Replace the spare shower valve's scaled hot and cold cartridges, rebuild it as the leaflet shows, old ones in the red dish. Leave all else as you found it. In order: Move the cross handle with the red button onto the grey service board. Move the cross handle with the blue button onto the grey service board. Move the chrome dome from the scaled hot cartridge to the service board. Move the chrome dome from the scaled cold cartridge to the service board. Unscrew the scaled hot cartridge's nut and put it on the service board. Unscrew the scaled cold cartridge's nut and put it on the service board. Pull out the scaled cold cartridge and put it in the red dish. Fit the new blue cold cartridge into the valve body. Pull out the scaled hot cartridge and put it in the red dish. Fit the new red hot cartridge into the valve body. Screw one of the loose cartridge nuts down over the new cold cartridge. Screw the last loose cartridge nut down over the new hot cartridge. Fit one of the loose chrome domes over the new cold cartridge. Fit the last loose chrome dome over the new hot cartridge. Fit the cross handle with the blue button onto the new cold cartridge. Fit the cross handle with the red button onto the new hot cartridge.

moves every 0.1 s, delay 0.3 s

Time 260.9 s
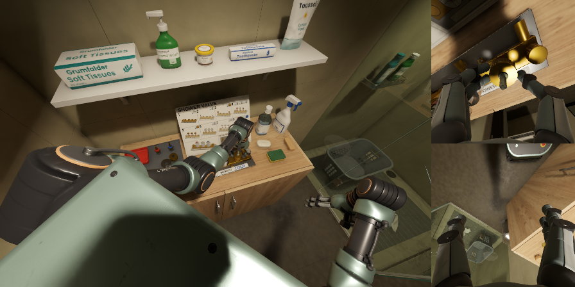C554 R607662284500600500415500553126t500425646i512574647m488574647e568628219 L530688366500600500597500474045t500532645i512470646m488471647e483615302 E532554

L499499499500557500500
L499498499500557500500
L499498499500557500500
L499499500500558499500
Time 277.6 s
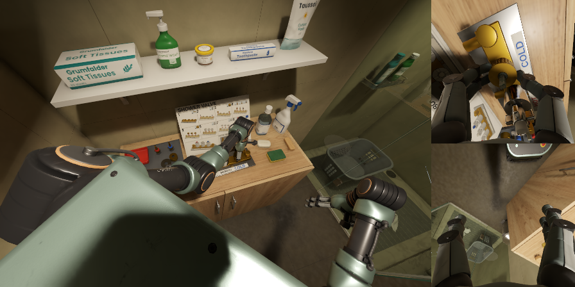C554 R607662284500600500415500553126t500425646i512574647m488574647e568628219 L530687366500600500499500400039t500529645i512473646m488473646e483615302 E532554

L499496499500446500500
L499495499500446500500
L499494499500447500500
L499496499500458500500
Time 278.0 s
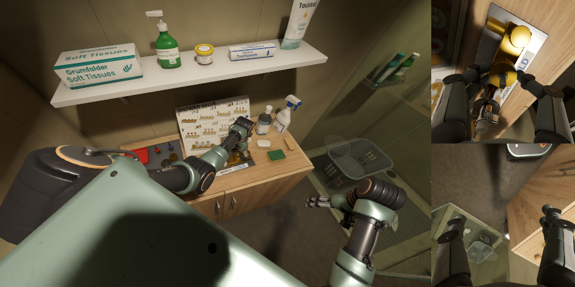C554 R607662284500600500415500553126t500425646i512574647m488574647e568628219 L529687366500600500578500437039t500529645i512473646m488473646e483615302 E532554

L499498499500480500500
L499499499500494500500
hold
hold
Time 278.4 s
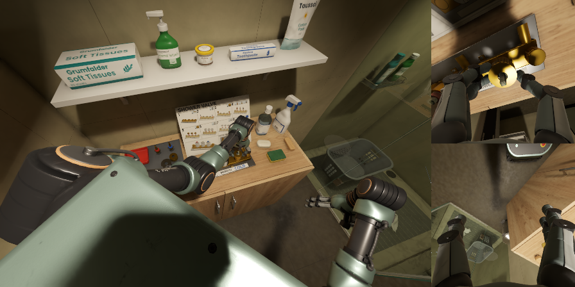C554 R607662284500600500415500553126t500425646i512574647m488574647e568628219 L530686366500600500599500489039t500529645i512473646m488473646e483615302 E532554

L499489499
L499479499
L499471499
L498469498
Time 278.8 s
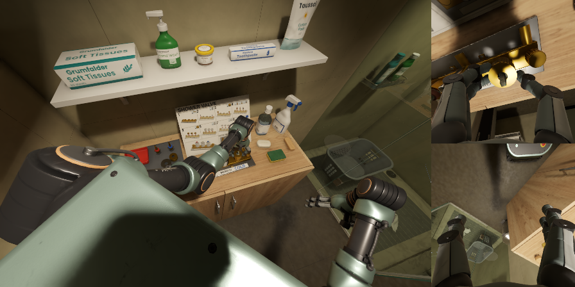C554 R607662284500600500415500553126t500425646i512574647m488574647e568628219 L529685366500600500599500490039t500529645i512473646m488473646e483615302 E532554

L495471497
L490476496
L484482495500501500500
L478487493500502500500
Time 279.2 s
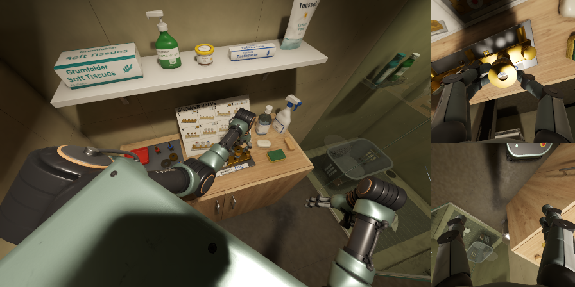C554 R607662284500600500415500553126t500425646i512574647m488574647e568628219 L529674366500600500599500489039t500529645i512473646m488473646e483616301 E532554

L472492491500504500500
L466496489500507500500
L457498486500511500500
L451499484500514500500
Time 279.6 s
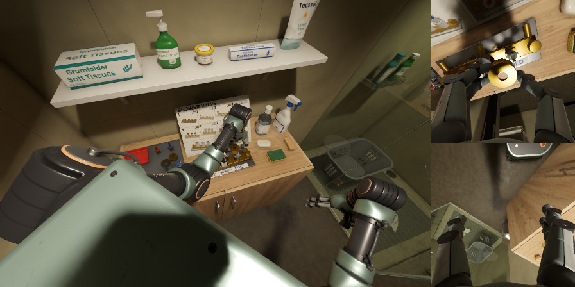C554 R607662284500600500415500553126t500425646i512574647m488574647e568628219 L522667363500600500599500487039t500529645i512473646m488473646e479619298 E532554

L448499483500516501500
L447499483500518501500
L448500483499519500500
L448502484499520500500
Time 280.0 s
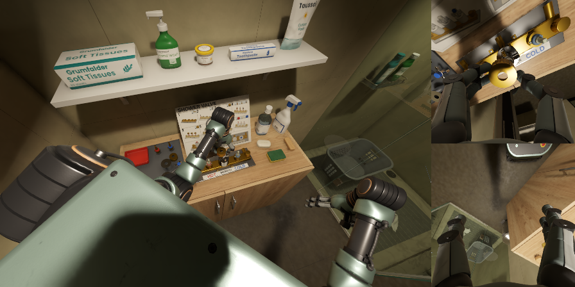C554 R607662284500600500415500553126t500425646i512574647m488574647e568628219 L503667358500600501595500470039t500529645i512473646m488473646e464626292 E532554

L448505486500521500500
L448507488500521500500
L448509488499521500500
L450511490499520500500
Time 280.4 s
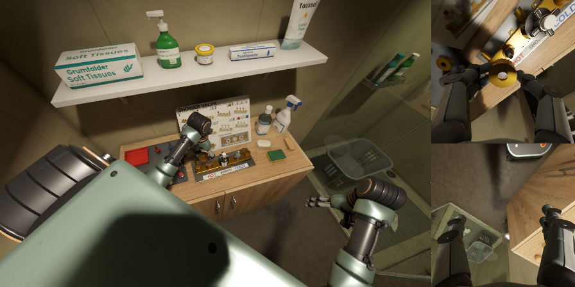C554 R608662284500600500415500553126t500425646i512574647m488574647e568628219 L478668350500600501581500441039t500529645i512473646m488473646e432626287 E532554

L448514491500520500500
L448514491500520500500
L447514491500519500500
L449514491500516500500
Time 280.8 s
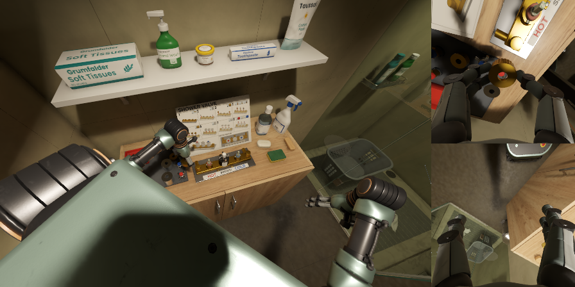C554 R608662284500600500415500553126t500425646i512574647m488574647e569628220 L459672347500600500562500421039t500529645i512473646m488473646e409617287 E532554

L450514491500514500500
L457512493500511500500
L464512494500507500500
L471513495500504500500
